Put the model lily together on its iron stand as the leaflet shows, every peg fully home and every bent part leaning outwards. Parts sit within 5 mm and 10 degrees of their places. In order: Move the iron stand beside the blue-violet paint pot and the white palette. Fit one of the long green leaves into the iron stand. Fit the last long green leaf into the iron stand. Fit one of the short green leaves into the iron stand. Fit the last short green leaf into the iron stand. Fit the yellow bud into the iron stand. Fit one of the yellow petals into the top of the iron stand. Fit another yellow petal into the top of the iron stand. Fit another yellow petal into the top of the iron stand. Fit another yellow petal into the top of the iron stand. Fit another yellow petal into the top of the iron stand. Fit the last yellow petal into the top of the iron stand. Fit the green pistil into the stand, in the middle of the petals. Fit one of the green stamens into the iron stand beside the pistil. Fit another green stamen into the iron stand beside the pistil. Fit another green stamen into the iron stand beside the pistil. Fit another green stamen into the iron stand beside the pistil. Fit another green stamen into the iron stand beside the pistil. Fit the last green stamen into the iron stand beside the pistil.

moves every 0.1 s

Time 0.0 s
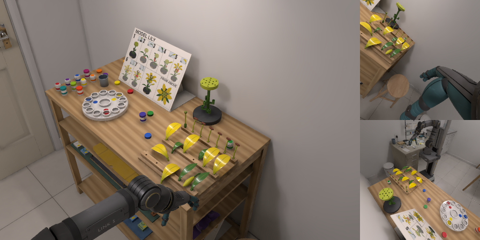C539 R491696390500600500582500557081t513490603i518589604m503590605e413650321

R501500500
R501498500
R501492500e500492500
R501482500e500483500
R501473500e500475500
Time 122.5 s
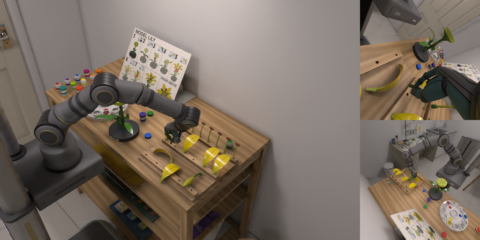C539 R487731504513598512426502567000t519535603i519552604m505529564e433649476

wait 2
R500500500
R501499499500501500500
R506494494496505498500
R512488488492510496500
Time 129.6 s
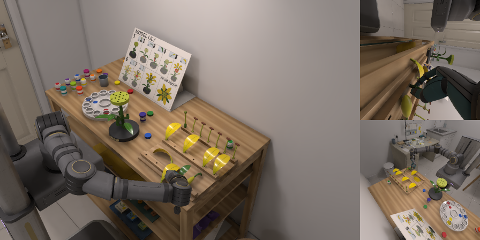C539 R493740460547565560424495565000t519535603i519552604m505529564e417691420

R500502501
R501503501
R501504501
R501504501
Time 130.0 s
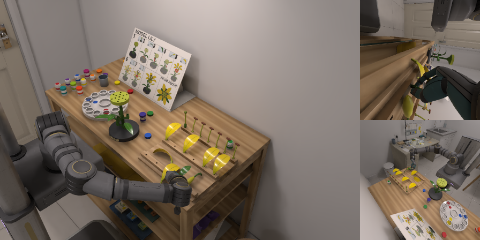C539 R494741461547565560424495565000t519535603i519552604m505529564e417692421

R500503500
hold
hold
hold
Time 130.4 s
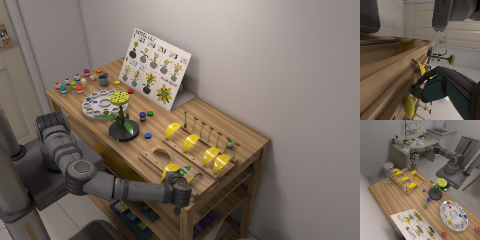C539 R493741460547565560424495565000t519535603i519552604m505529564e417692421

hold
Rt503496500i500503500
Rt505496500i499503500
Rt505497499
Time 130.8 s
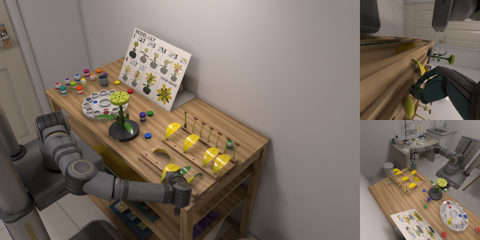C539 R493741460547565560424495565000t520533603i518554604m505529564e417692421

Rt505496500i499503500
Rt504494500i501503500
Rt504492501
Rt503491502i501502500
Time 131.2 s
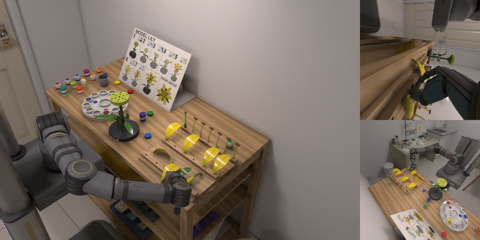C539 R493741461547565560424495565001t521530602i519557604m505529564e417692421

Rt503493502
Rt502495502
Rt502497502
Rt501497502
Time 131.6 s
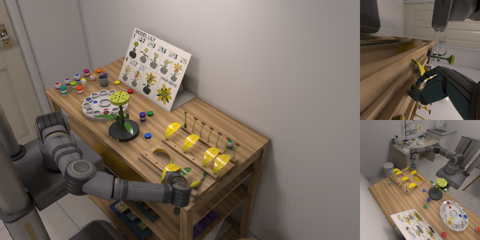C539 R493741460547565560424495565002t521529604i519558604m505529564e417692421

hold
Rt500496501
Rt500496500
Rt500497500
R501500501t501497500
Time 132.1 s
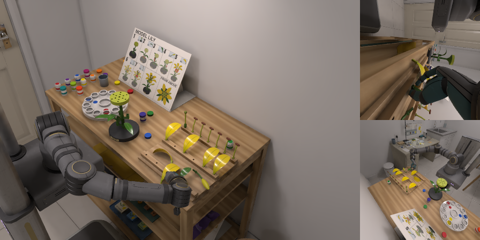C539 R493741460547565560424495565002t520530603i519558604m505529564e417692421

R497494497t501496500
R492486493
R489476491499501500500
R489470492497503500500t498498501e483483489
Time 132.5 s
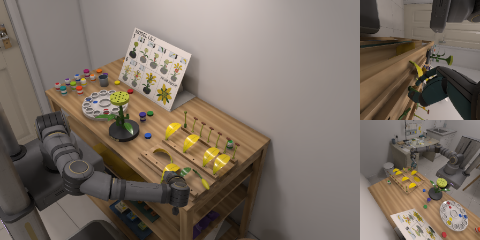C539 R492738458547565559424495565005t521526604i519558604m505529564e415690419

R493470498493508500500i499499501
R497473504487513501500
R500479510481520501500t499499500
R502484514476524501500t499499500
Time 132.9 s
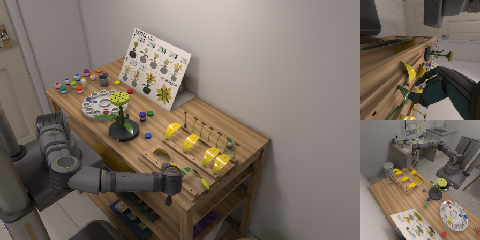C539 R490729458553572546432503574006t519525604i518558605m505529564e408681416

R503489516474528501500
R503492517473529501500
R504493518473529501500
R504494517473528501500
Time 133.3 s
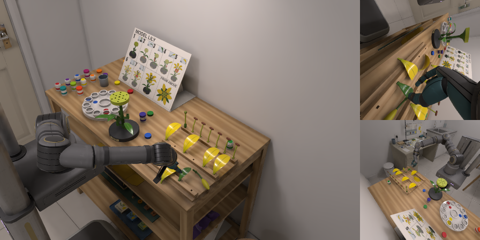C539 R492727462559580506457526587007t518524604i518557605m505529564e404662420

R505495516474526501500
R505495516476525500500
R505495515477524500500
R505495514478523500500
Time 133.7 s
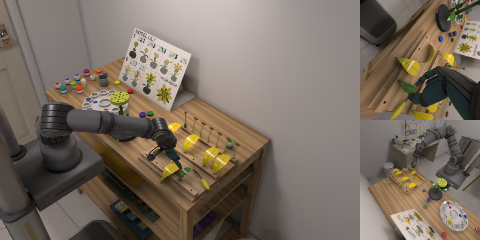C539 R493726465554578468480549585007t518524604i518557605m505529564e407643437

R506496513479522500500
R506496512479522500500e519482552
R507496512479522500500e521491546
R507497512478523500500e525500542
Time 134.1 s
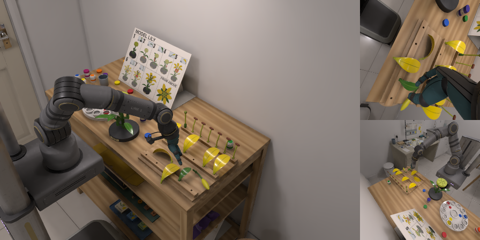C539 R494724468543568440498567574007t518524604i518557605m505529564e413636454

R507499513476525500500e530508540
R508500514475526500500
R508502514474527500500
R508504514474526500500
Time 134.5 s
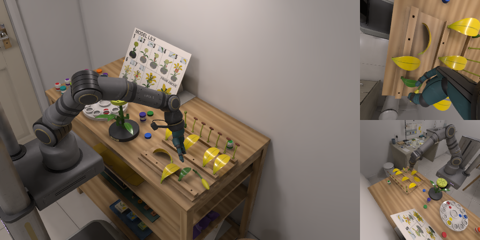C539 R496724471522549416515583553007t518524604i518557605m505529564e424640465

R507506513475525500500
R506507511478522500500
R505507509481519500500
R504506507484516500500
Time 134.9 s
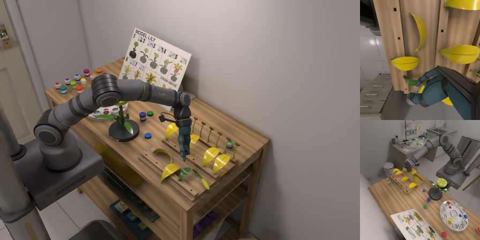C539 R497725474499527404524593526007t518524604i518557605m505529564e434651476

R503504505489511500500
hold
hold
hold
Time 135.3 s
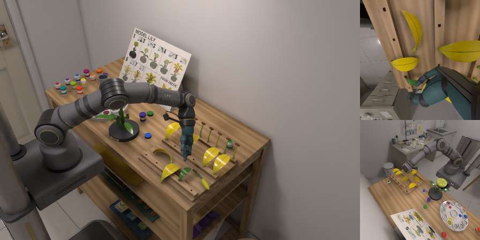C539 R498726475490518402526595515007t518524604i518557605m505529564e438657481

hold
hold
Rt494500500i500497500m500501504
hold
Rm500501504
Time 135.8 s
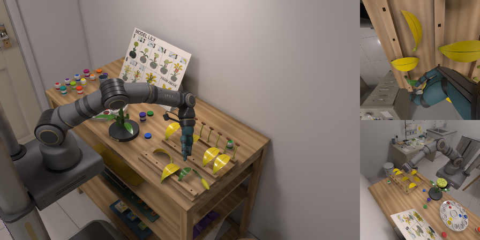C539 R498726475490518402526595515006t513524604i518555605m505530568e438657481

Rm500502504
Rm500502504
Rm500502504
Rm500502504
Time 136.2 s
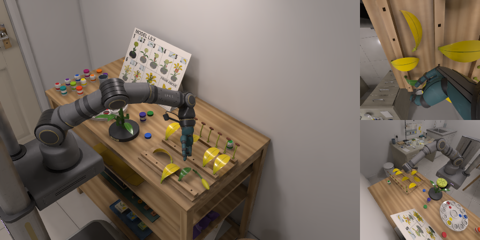C539 R498726475490518402526595515007t513524604i518554605m505532573e438657481

Rm500502504
Rm500502504
Rm499502504
Rm499502504
